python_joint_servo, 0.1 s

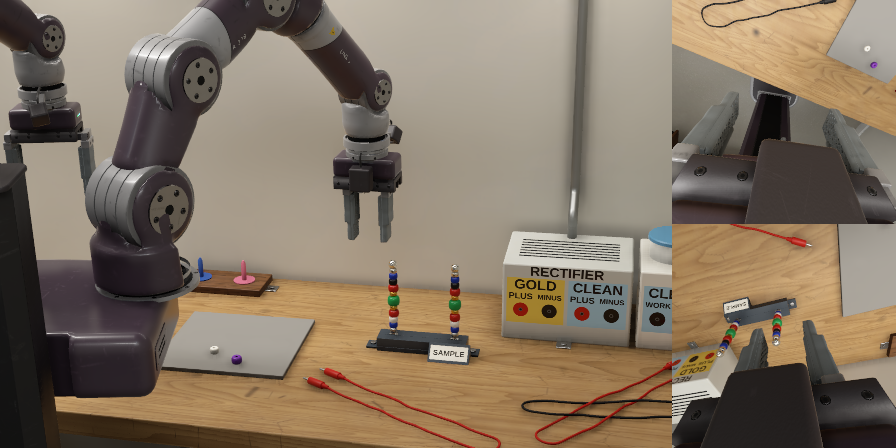R joints 41 25 22 87 0 44 156, 383 -471 220, 1 -1 -100, 29 96 0, 41. L joints -33 0 29 96 0 55 33, 350 -3 316, 0 0 -100, 0 -100 0, 94. Torso joints 824. Base. Camera -1230 -461 823, 94 2 -34, 1 -100 -3
right.servo_j([0.718, 0.445, 0.390, 1.525, 0.001, 0.768, 2.715])
right.gripper.move(0.041)
left.servo_j([-0.584, -0.008, 0.514, 1.682, 0.000, 0.956, 0.584])
left.gripper.move(0.094)
torso.move(0.824)
base.move(0.000, 0.000, 0.000)

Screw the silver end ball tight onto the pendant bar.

right.servo_j([0.719, 0.308, 0.436, 1.675, 0.001, 0.718, 2.714])
left.servo_j([-0.584, -0.006, 0.513, 1.679, 0.000, 0.956, 0.584])
